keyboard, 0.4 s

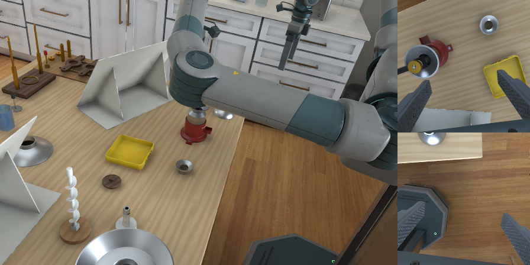R 433 533 1284, 0 100 0, 46 0 89, 128. L 26 528 988, 0 100 0, -46 0 -89, 110. Base. Camera 791, 9 59 81, 99 -14 0

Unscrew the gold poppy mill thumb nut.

L> d46 f7 w54 e7 x62
